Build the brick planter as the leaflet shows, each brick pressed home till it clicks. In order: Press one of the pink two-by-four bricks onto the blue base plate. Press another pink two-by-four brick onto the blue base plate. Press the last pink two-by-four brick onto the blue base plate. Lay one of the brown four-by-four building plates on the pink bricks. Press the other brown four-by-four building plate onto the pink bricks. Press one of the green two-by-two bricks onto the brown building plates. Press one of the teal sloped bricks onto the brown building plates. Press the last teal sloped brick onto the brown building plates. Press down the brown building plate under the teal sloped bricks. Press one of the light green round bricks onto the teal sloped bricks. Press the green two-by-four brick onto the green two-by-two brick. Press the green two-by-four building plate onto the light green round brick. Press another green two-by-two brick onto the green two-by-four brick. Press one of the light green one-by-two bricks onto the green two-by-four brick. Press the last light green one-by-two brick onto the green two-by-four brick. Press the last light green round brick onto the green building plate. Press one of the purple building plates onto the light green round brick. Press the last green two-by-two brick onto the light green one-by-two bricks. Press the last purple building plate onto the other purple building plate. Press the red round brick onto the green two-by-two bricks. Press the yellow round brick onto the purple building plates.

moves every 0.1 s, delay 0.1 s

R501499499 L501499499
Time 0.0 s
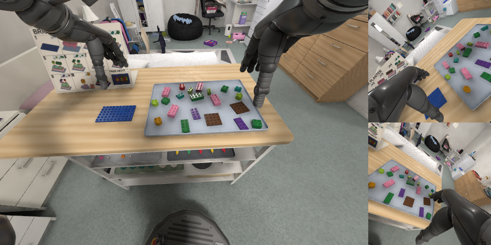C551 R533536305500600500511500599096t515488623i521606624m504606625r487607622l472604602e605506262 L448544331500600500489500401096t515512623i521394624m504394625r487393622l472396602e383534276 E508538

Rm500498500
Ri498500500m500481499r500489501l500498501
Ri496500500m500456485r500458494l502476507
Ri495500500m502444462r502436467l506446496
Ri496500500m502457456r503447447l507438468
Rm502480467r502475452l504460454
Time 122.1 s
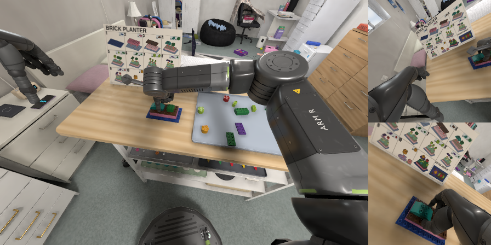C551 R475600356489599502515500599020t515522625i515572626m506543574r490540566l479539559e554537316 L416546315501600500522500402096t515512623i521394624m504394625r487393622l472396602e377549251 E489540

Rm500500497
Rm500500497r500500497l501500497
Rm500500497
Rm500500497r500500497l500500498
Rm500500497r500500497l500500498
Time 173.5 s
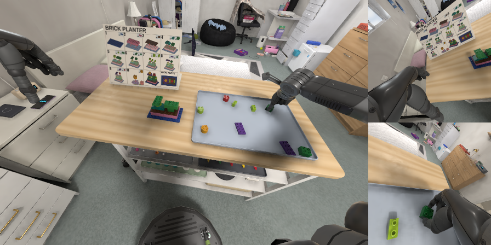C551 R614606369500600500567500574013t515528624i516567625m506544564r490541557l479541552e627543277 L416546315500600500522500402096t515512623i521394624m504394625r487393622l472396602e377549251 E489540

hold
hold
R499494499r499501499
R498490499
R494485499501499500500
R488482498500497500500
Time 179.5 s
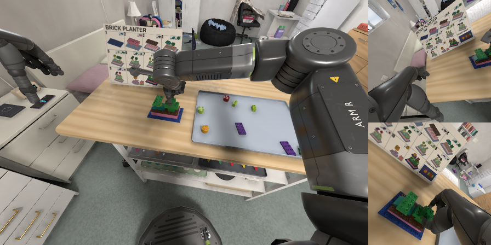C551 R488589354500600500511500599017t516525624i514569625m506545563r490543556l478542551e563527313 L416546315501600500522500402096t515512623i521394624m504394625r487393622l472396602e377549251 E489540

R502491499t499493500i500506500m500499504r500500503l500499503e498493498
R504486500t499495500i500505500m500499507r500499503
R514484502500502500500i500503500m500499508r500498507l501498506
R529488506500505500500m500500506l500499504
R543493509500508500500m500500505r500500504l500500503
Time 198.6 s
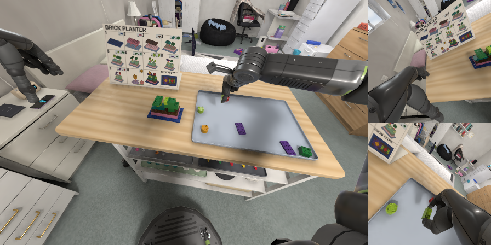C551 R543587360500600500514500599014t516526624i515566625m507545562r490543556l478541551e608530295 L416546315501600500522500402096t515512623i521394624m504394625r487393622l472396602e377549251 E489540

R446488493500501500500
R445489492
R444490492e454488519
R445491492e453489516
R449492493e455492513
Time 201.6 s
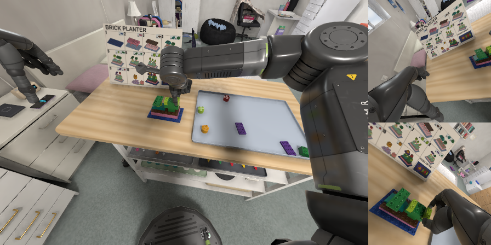C551 R494587353500600500515500599014t516526624i515566625m507545562r490543556l478541551e567524312 L416546314501600500522500402096t515512623i521394624m504394625r487393622l472396602e377549251 E489540

R500502499
R500504499
R501505499
R501506499
R501507499
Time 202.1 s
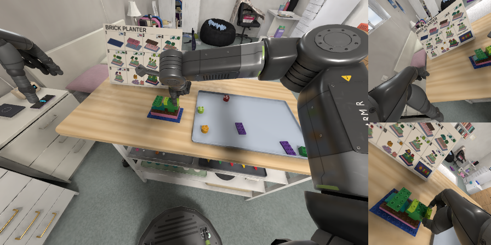C551 R494589353500600500515500599014t515526624i515566625m507545562r490543556l478541551e567525312 L416546315501600500522500402096t515512623i521394624m504394625r487393622l472396602e377549251 E489540

hold
hold
R501501499t501519494i503481494
R501498499t501500500i500499500
R501497499t500499500i500501500
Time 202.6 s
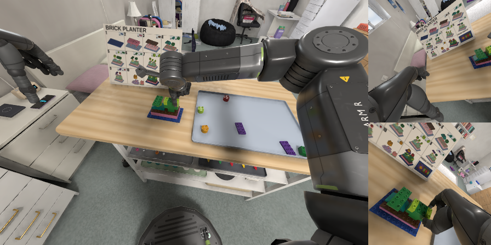C551 R494589353500600500515500599015t515526624i515566625m507545562r490543556l478541551e567526313 L416546315501600500522500402096t515512623i521394624m504394625r487393622l472396602e377549251 E489540

Rt500499500i500501500e500497499
Rt500499500i500502500
R501496499t500498500i500502500
R501492499t500493500i500507500m500499504r500498504l500500502
R503487500t500497500i500504500m500498507l500499503
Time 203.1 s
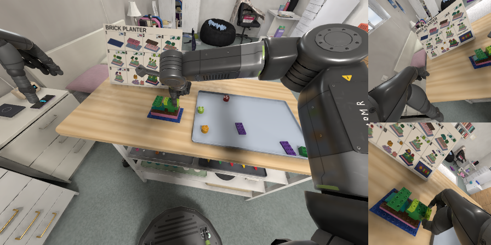C551 R494588353500600500515500599020t515523624i515570625m507545562r490543556l478541551e567525312 L416546315501600500522500402096t515512623i521394624m504394625r487393622l472396602e377549251 E489540

R513487502500499500500t500497500i500504500m500498507r500497505
R524491504500497500500m499499507r500499505l501498505
R536501506500495501500m499500505l500500503e537502492
R543510508500493501500r500500504l500500503e542507491
R546516508500493500500i500499500l500500502e542513490
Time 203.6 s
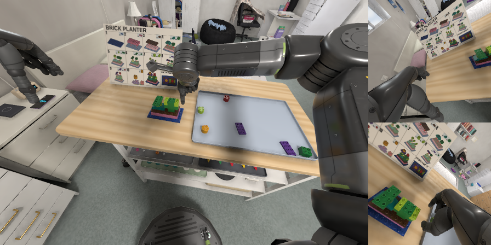C551 R504586355500600500510500599025t515519624i515575625m506543573r490540563l478540556e575524310 L416546315501600500522500402096t515512623i521394624m504394625r487393622l472396602e377549251 E489540

R544520508500493500500m500501501r500500502e541516489
R538520507500494500500e535515489
R530519505500495500500r500500501l500500501e526513491
R520516503500496500500m500500501e516509494
R511513501500497500500e509507497
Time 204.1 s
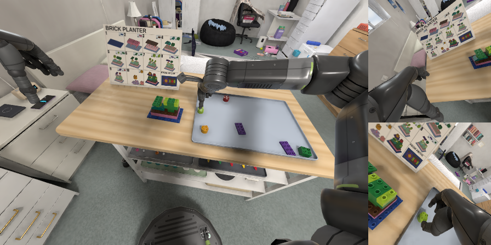C551 R522596360500600500500500600025t515519624i515575625m506544574r490540566l478540559e593530305 L416546315501600500522500402096t515512623i521394624m504394625r487393622l472396602e377549251 E489540

R505506501
Rl501499501
R500499499
hold
hold
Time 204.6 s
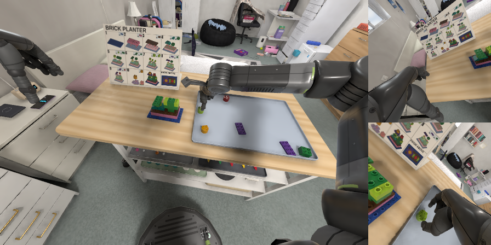C551 R524598360500600500498500600025t515519624i515574625m506543574r490540566l479539560e596532304 L416546315501600500522500402096t515512623i521394624m504394625r487393622l472396602e377549251 E489540

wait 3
R499498500
hold
R500499499
hold
R501499499
R500502499
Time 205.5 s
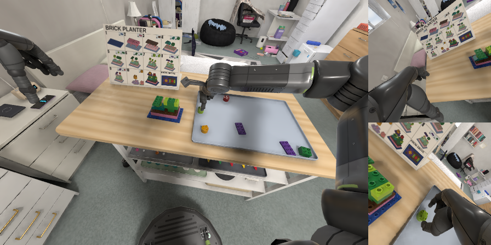C551 R523598360500600500498500600025t515519624i515574625m506543574r490540566l479539560e596532305 L416546315501600500522500402096t515512623i521394624m504394625r487393622l472396602e377549251 E489540

R500508499
R500513499501500500500
R501515499
R501513499
R501510499
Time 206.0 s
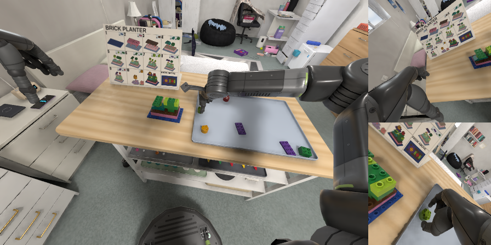C551 R523603360500600500498500600025t515519624i515574625m506543574r490540566l479539560e596535305 L416546315501600500522500402096t515512623i521394624m504394625r487393622l472396602e377549251 E489540

R500506499
hold
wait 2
Rt500505500i500494500
hold
Rt500505500i500494500
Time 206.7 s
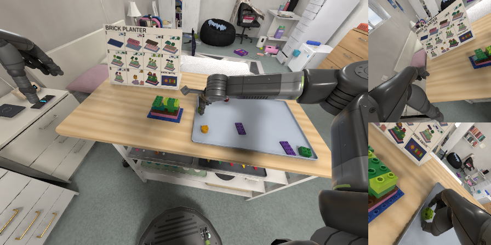C551 R523606360500600501498499600024t515519624i515574626m506543574r490540566l479539560e595536306 L416546315501600500522500402096t515512623i521394624m504394625r487393622l472396602e377549251 E489540

Rt500504500i500494500
Rt500504500i500494500
Rt500501500i500498500
Rt501514496i502485495m500500498r500500498l500501499
Rt503528491i505472489m500500497r500500497l500500497
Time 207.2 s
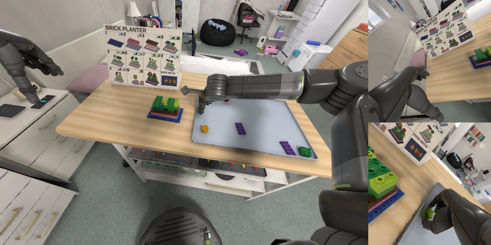C551 R523606360500600501498499600017t515524625i515568626m506543574r490540566l479539560e595536306 L416546315501600500522500402096t515512623i521394624m504394625r487393622l472396602e377549251 E489540

Rt504537485i507464483l501500497
Ri506466484m500500497r500500497l501500497
Rt504537484i505465483m500500497r500500497l501501497
Rm500500497
Rt504536485m500500497r500500497l500500498
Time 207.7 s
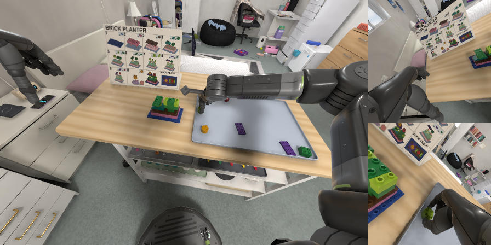C551 R523606360500600501498499600014t515526624i515566625m506544570r490540561l479540555e595536306 L416546315501600500522500402096t515512623i521394624m504394625r487393622l472396602e377549251 E489540

Rm500500497r500500497l500500498
hold
R501498499m500500497r500501498l500501498
R501496499
R502493499
R503489499m500501498r499501499l500501499
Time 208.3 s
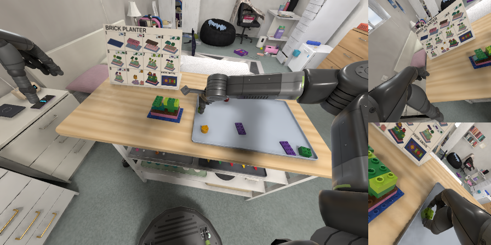C551 R523606360500600500498500600014t515526624i516566625m506544565r491541558l479540552e596536306 L416546315501600500522500402096t515512623i521394624m504394625r487393622l472396602e377549251 E489540

R503486499
R500482500
R496480501500501500500r500501499e493489501
R486474505500503500500
R475470509500504500500
